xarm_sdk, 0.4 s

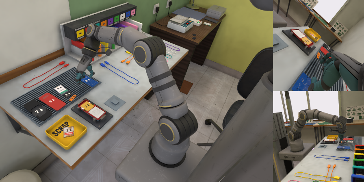R 509 -14 43, -9 0 -100, 0 100 0, 30, tips 13 9 91, 13 69 91, 5 36 62. Base. Camera 10 416 586, 35 -65 -67, -82 -56 11
arm.set_servo_cartesian([509.3, -13.9, 43.1, 179.9, -5.4, -180.0])
arm.set_gripper_position(322)
arm.move_thumb(12.7, 9.4, 90.8)
arm.move_index(12.8, 68.8, 91.1)
arm.move_middle(5.3, 36.2, 62.2)
base.move(0.0, 0.0, 0.0)

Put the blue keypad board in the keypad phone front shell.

arm.set_servo_cartesian([558.1, -46.9, 25.2, 180.0, -4.9, -179.5])
arm.set_gripper_position(318)
arm.move_thumb(12.6, 9.4, 90.8)
arm.move_index(12.8, 68.6, 91.7)
arm.move_middle(5.3, 36.3, 61.8)
base.move(-0.1, 0.0, 0.0)
